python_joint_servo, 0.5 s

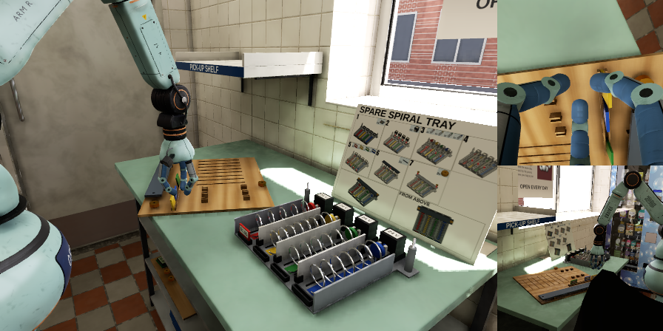R joints -17 32 121 -5 21 -93, 397 123 84, 2 0 -100, -42 91 -1, 23, tips 0 -20 147, 18 10 147, -17 9 147. Torso joints 313. Base. Camera 117 -648 451, 51 78 -35, 83 -55 0
arm.servo_j([-0.296, 0.555, 2.114, -0.087, 0.373, -1.627])
arm.gripper.move(0.023)
arm.move_thumb(0.000, -0.020, 0.147)
arm.move_index(0.018, 0.010, 0.147)
arm.move_middle(-0.017, 0.009, 0.147)
torso.move(0.313)
base.move(0.000, 0.000, 0.000)

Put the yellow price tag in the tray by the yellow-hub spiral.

arm.servo_j([-0.384, 0.566, 2.102, -0.079, 0.387, -2.117])
arm.move_middle(-0.017, 0.010, 0.147)
